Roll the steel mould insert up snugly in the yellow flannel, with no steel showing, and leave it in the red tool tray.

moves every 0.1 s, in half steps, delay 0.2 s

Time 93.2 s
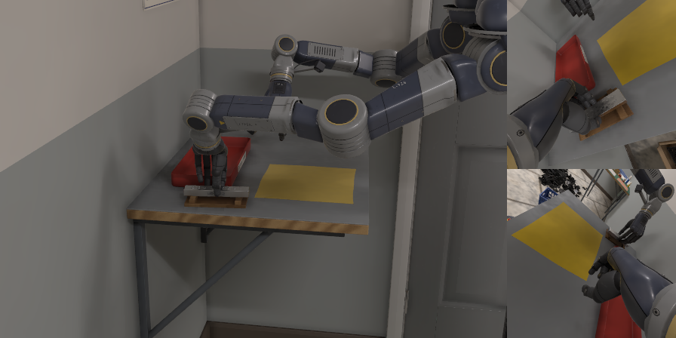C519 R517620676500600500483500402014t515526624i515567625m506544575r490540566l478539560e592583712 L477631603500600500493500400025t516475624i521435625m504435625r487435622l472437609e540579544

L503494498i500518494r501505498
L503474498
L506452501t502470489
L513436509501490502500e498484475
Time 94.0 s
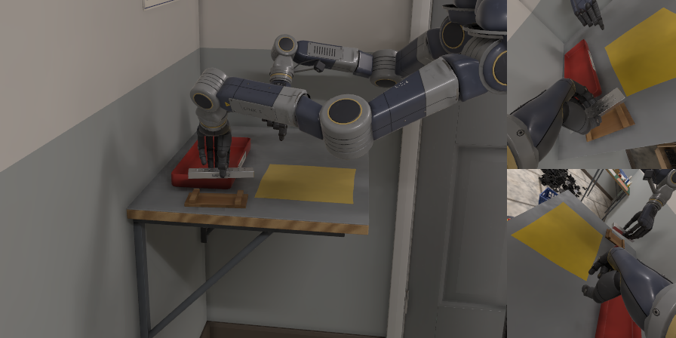C519 R517620676500600500483500402014t515526624i515567625m506544575r490540566l478539560e592583712 L480619606500600500503500400024t517474624i521435626m504435625r488435622l472438609e540577538

L543496529500464500500
R502498499 L546496530500464500500
R502498499 L546496530500464500500t500470489r500504499e511514488
L546496530502464499500e507510493
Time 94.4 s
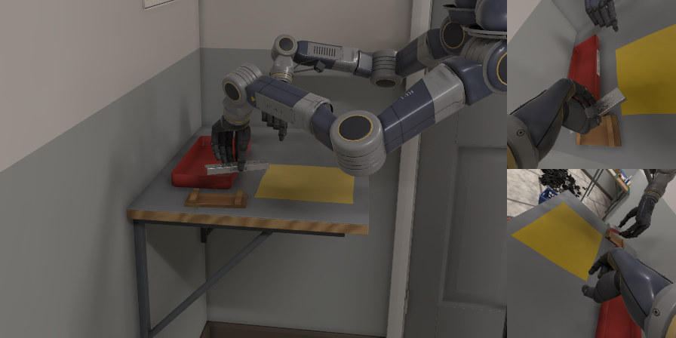C519 R516620676500600500483500402014t515526624i515567625m506544575r490540566l478539560e592583712 L489619612500600499530499404024t517474624i521435626m504435625r488435622l472438609e545583531

L545496528502464499500e504510500
L545496528500464500500e503508508
L546496530500464500500e500508514
L544496531500464500500e498508523
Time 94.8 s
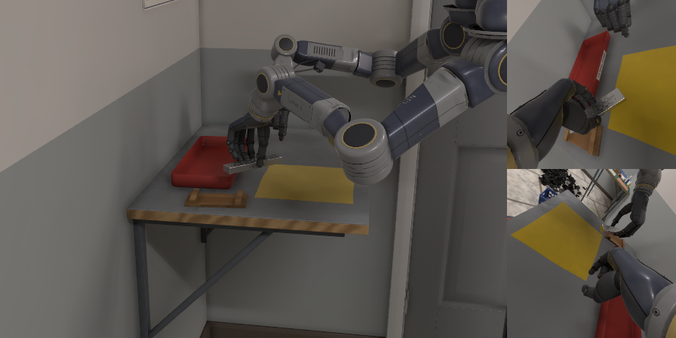C519 R516620676500600500483500402014t515526624i515567625m506544575r490540566l478539560e592583712 L498619619500600500554500416024t516474624i521435626m504435625r487435622l472438609e547586529

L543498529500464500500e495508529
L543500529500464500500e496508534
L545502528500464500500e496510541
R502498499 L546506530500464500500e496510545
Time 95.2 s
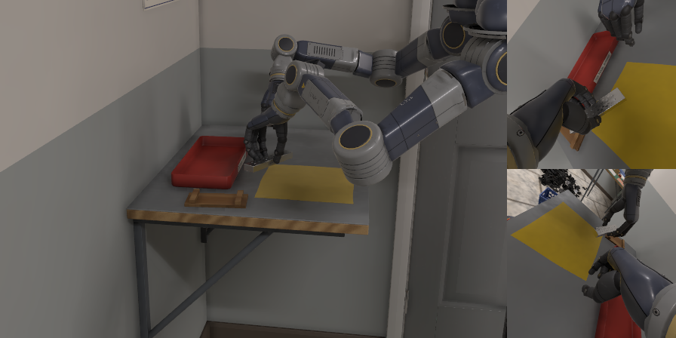C519 R516620676500600500483500402014t515526624i515567625m506544575r490540566l478539560e592583712 L508619626500600500575500434024t516474624i521435626m504435625r487435622l472438609e547588533

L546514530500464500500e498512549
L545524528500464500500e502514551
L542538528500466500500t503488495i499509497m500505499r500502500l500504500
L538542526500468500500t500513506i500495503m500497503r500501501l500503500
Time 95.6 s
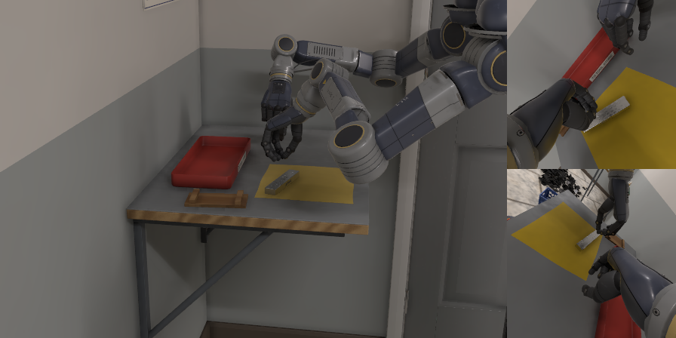C519 R516620676500600500483500402014t515526624i515567625m506544575r490540566l478539560e592583712 L517622632500600500590500456000t515454618i521446622m504442622r488439621l472438609e546591543

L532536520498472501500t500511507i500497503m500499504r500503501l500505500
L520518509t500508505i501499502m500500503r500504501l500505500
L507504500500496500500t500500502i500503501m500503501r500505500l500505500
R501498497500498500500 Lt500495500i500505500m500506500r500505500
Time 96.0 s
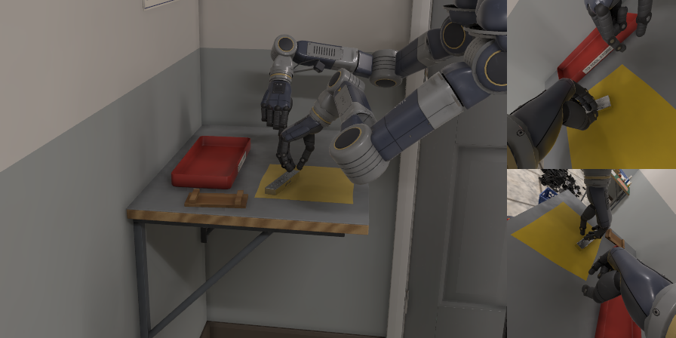C519 R516620676500600500483500402014t515526624i515567625m506544575r490540566l478539560e592583712 L524630638499600500597500477006t515463624i521442625m504441625r488441622l472442609e549595553

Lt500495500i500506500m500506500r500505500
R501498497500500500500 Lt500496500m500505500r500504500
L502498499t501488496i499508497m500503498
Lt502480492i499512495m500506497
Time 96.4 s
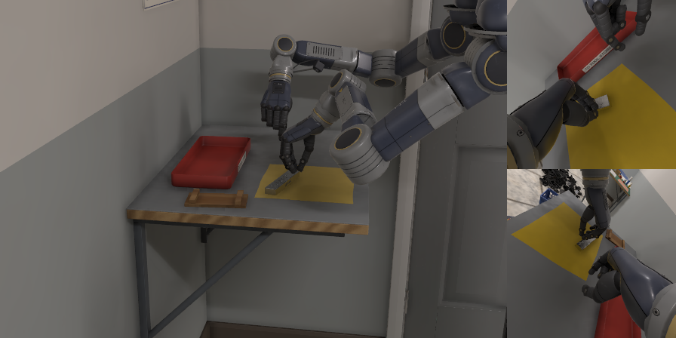C519 R516620676500600500484500401014t515526624i515567625m506544575r490540566l478539560e591582712 L524630638500600500597500478000t515459624i521447626m504447626r488447622l472447609e549596554

Li499508497m500504498
Lt502499500i501491503m500494502r501504497l501502499
Lt500524504i502470504m500474505r503515481l506510492
Lt499541503i503456500m501456502r503516459l510518473
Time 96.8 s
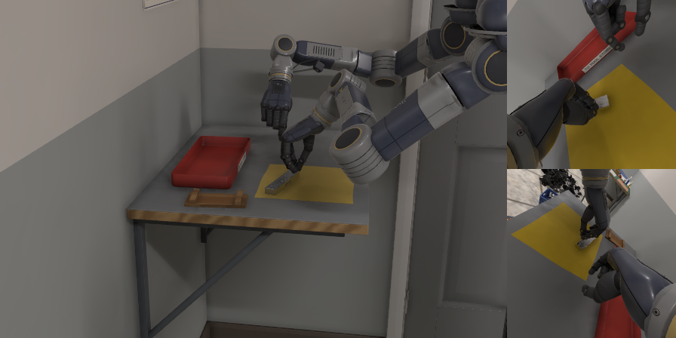C519 R516620676500600500483500401014t515526624i515567625m506544575r490540566l478539560e591582712 L524630638500600500597500477000t514455623i521447626m503449625r488449622l472447609e549595554

Lt501548500i502456496m503453498r502506452l507513459
Lt501535497m503469496r500498467l502504464
Lt501521497i500485496m502484497l499497479
Ll499498493
